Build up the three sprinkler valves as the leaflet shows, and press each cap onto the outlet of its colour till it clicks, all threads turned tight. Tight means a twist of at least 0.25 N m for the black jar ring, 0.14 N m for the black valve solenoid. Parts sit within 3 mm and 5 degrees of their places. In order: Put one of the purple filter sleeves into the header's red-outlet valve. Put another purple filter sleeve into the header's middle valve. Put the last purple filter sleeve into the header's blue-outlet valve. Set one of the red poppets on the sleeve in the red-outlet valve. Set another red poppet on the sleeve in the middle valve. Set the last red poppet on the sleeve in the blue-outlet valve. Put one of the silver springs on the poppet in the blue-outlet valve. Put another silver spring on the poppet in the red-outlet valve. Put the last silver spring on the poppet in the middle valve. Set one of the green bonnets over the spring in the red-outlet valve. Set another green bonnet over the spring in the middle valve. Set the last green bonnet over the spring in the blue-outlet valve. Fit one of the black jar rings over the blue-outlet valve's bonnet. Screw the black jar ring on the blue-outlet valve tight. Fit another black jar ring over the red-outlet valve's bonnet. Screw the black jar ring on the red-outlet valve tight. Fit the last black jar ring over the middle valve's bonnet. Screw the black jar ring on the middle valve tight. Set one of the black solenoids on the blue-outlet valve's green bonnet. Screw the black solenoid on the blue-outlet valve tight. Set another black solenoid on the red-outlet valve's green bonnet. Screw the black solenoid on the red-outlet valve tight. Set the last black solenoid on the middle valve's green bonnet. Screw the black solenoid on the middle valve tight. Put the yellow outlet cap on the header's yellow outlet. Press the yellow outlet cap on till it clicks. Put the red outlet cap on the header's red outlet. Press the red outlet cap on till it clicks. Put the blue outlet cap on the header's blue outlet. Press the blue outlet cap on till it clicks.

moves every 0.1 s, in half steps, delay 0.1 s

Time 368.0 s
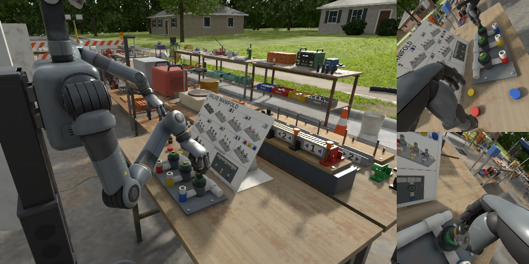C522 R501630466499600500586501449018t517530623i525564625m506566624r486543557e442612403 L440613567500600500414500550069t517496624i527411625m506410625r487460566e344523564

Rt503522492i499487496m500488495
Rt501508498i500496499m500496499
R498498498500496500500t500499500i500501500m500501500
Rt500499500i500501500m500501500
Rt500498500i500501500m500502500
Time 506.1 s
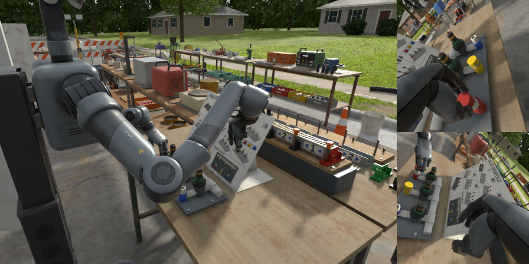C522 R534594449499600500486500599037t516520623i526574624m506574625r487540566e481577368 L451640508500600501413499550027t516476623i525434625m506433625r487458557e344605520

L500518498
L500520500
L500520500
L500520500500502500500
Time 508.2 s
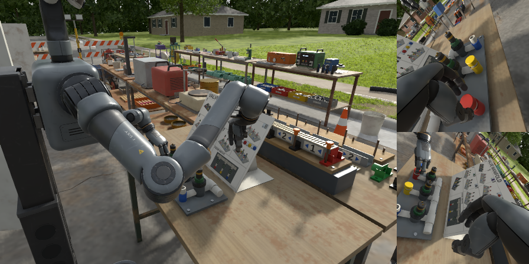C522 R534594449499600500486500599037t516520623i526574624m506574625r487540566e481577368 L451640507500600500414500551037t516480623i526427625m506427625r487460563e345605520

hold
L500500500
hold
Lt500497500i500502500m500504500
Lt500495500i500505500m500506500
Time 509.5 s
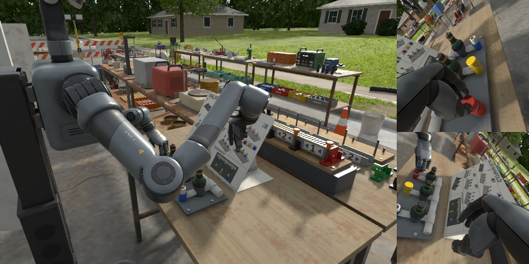C522 R534594449499600500486500599037t516520623i526574624m506574625r487540566e481577368 L451641507499600500414500551012t517469624i525440625m506442624r487459566e345605521

L500508500t500495500i500505500m500505500
L500508500t500495500i500505500m500505500
L498512500t501500500i499506500
L498516500t501496499i500502499m500501499
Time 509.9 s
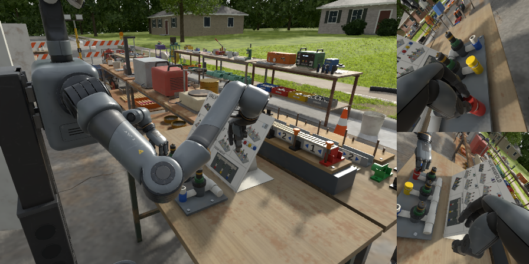C522 R533594449500600500486500599037t516520623i526574624m506574625r487540566e481577368 L451641507500600500414500551005t516468624i524445625m506448625r487459566e345605521

L498522502t501492497i500503498m500502498r500500499
L498524502t501491498m500501499r500500497
L500526502t501490498m500502500
L502530500i500501500m500501500r500500497
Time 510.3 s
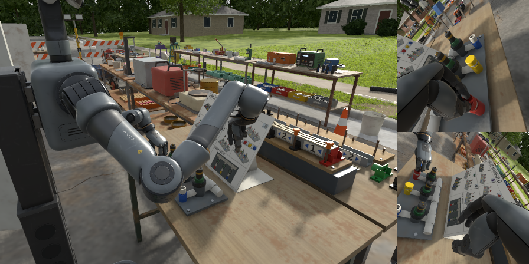C522 R533593449500600500485500599037t516520623i526574624m506574625r487540566e481577368 L451642507500600500414500551002t516467624i524448623m506450623r487459564e345605521

L502532500
L500532502
L498532502t502488497i500500501m500500501r500500499
Lt502486497m500501500r500499498e496502489
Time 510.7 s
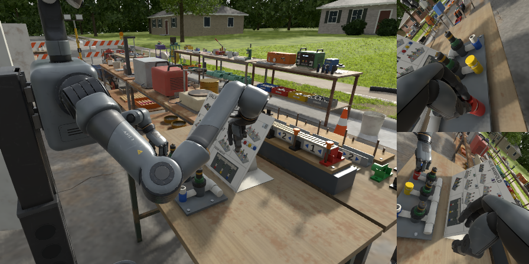C522 R533594449500600500486500599037t516520623i526574624m506574625r487540566e481577368 L451642507500600500414500550002t515469624i524450623m506451623r487459562e345605520

hold
Lt503484496i500501500m500501499r500499498
L498532502t503484495i500500499
L496522503t502490497i501494501m500494501r500500501
L496512503t502503499i501487502m500482503r500501504
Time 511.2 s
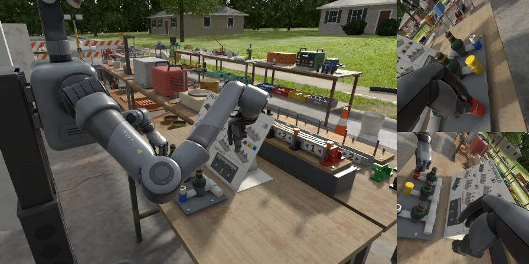C522 R533594449500600500486500599037t516520623i526574624m506574625r487540566e481577368 L451642507500600500414500550001t515468624i524450623m506452622r487458560e345606520

L496502503t501513500i502479502m500479502r500502506
L498494502t501515500i502479502m500482501r500501505
L498492500t500513500i502479501m500481501
L498490500t500505499i501490500m500490500
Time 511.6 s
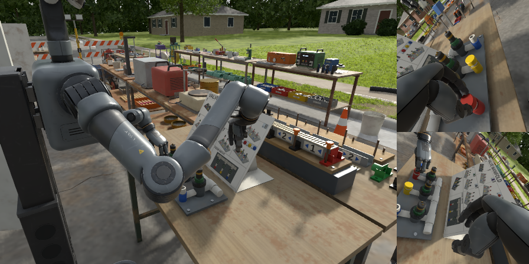C522 R534594449499600500486500599037t516520623i526574624m506574625r487540566e481577368 L451641508499600500414500551032t517479624i526430624m506431624r487460566e344605520

Lt500501500i500498500m500496500
Lt500499500m500501500
hold
hold
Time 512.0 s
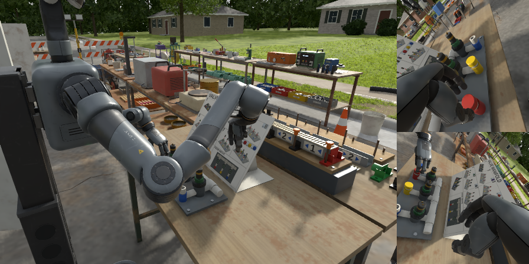C522 R534594449500600500486500599037t516520623i526574624m506574625r487540566e481577368 L451640508499600500414500551040t517481624i526425624m506425624r487460566e344605520

L500504500m500501500
L500508500
L500514498
L500516500
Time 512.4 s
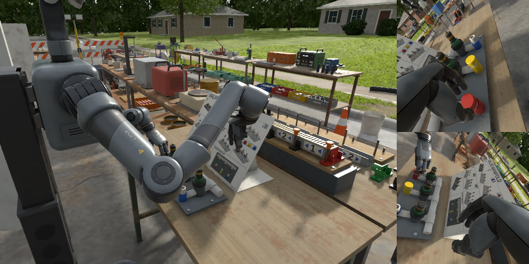C522 R534594449499600500486500599037t516520623i526574624m506574625r487540566e481577368 L451642508499600500414500551039t517481623i526425624m506425624r487460566e344605520

L500516500
L500514500
L500510500
hold
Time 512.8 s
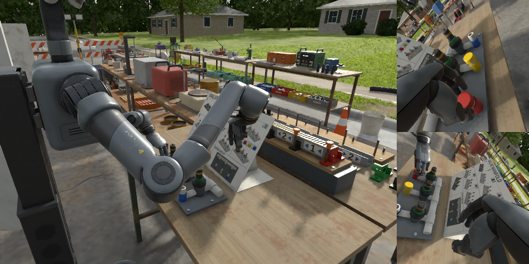C522 R534594449499600500486500599037t516520623i526574624m506574625r487540566e481577368 L451645508499600500414500551039t517481623i526425624m506426624r487460566e344605520

L500502500
hold
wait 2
Lt500495500i500504500m500504500
hold
